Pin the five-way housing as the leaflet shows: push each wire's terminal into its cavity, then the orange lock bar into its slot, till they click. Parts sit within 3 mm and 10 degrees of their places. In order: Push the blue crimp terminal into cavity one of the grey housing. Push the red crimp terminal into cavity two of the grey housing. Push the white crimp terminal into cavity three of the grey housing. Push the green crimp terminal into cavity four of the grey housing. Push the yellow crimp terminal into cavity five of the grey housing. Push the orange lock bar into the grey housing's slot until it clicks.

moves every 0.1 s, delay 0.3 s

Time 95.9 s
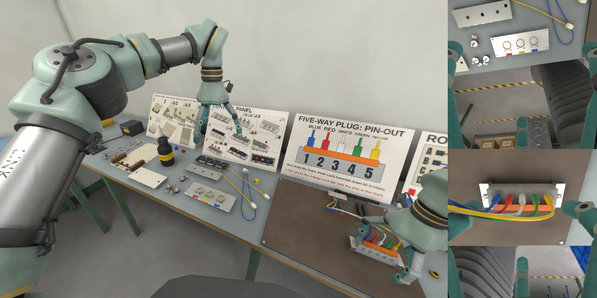C532 R612613300500600500556500417103t500440647i552530647m448530647e649555241 L497558368500600500600500491142t500582647i571459647m429459647e451514316

R503437471
R503446476
R502462482
R501478490
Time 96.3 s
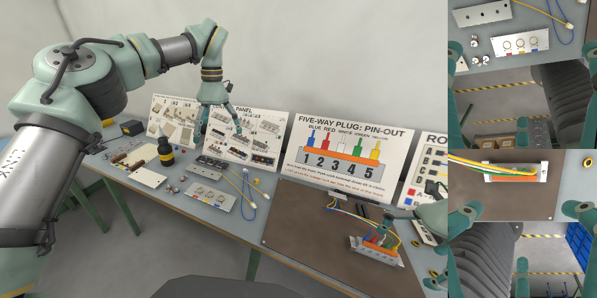C532 R613595292500600500556500417103t500440647i551530647m448530647e650553235 L497558368500600500600500491142t500582647i571459647m429459647e451514317

hold
R499495498
hold
R499498499
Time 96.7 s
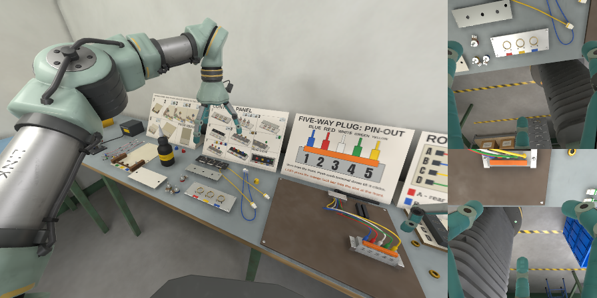C532 R614584287500600500556500417103t500440647i552530647m448530647e650551233 L497558368500600500600500491142t500582647i571459647m429459647e451514317

hold
hold
hold
hold
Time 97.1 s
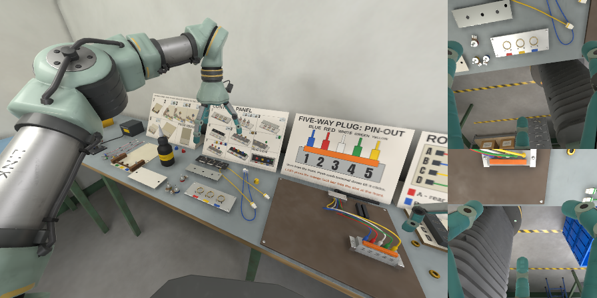C532 R614583287500600500556500417103t500440647i552530647m448530647e650551233 L497558368500600500600500491142t500582647i571459647m429459647e451514317

hold
hold
hold
hold
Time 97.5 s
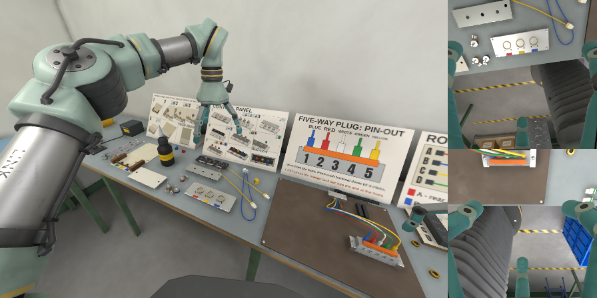C532 R614584287500600500556500417103t500440647i552530647m448530647e650551233 L497558368500600500600500491142t500582647i571459647m429459647e451514317

hold
hold
hold
hold
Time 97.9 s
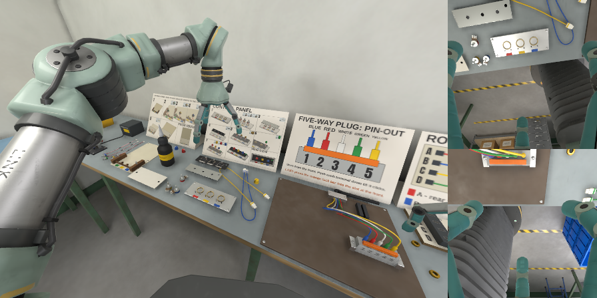C532 R614584287500600500556500417103t500440647i552530647m448530647e650551233 L497558368500600500600500491142t500582647i571459647m429459647e451514317

done
